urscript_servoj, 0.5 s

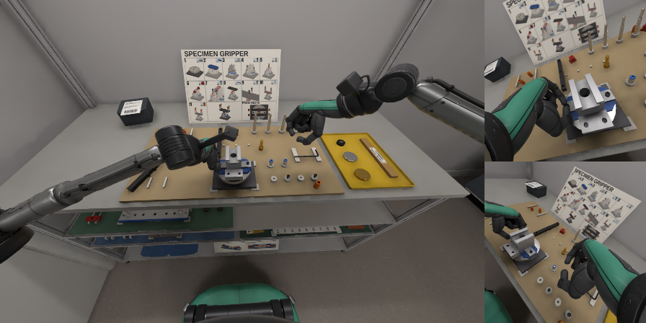R joints 66 69 -51 118 88 -61 25, 481 -168 164, -13 31 -94, 91 41 1, 4, tips 17 33 107, 18 61 108, 6 43 74, -10 40 66, -21 39 60. L joints 60 43 -64 125 32 -82 84, 479 51 72, 5 -28 -96, -99 -14 -1, 0, tips 19 -36 107, 19 -55 108, 7 -45 63, -10 -43 56, -22 -41 51. Torso joints 227. Base. Head -3 40. Camera 146 -4 456, 67 -4 -74, -5 -100 1
servoj([1.1573, 1.2112, -0.8936, 2.0511, 1.5338, -1.0610, 0.4448]) # right
rq_move(244) # right
set_thumb([0.017, 0.033, 0.107]) # right
set_index([0.018, 0.061, 0.108]) # right
set_middle([0.006, 0.043, 0.074]) # right
set_ring([-0.010, 0.040, 0.066]) # right
set_little([-0.021, 0.039, 0.060]) # right
servoj([1.0489, 0.7558, -1.1162, 2.1743, 0.5564, -1.4282, 1.4695]) # left
rq_move(255) # left
set_thumb([0.019, -0.036, 0.107]) # left
set_index([0.019, -0.055, 0.108]) # left
set_middle([0.007, -0.045, 0.063]) # left
set_ring([-0.010, -0.043, 0.056]) # left
set_little([-0.022, -0.041, 0.051]) # left
set_torso([0.227])
set_base([0.000, 0.000, 0.0000])
set_head([-0.0517, 0.6956])

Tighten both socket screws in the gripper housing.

servoj([1.1570, 1.2130, -0.8928, 2.0520, 1.5351, -1.0605, 0.4441]) # right
rq_move(245) # right
servoj([1.0464, 0.7555, -1.1187, 2.1806, 0.5544, -1.4281, 1.4687]) # left
set_thumb([0.019, -0.035, 0.107]) # left
set_index([0.019, -0.056, 0.108]) # left
set_ring([-0.010, -0.043, 0.057]) # left
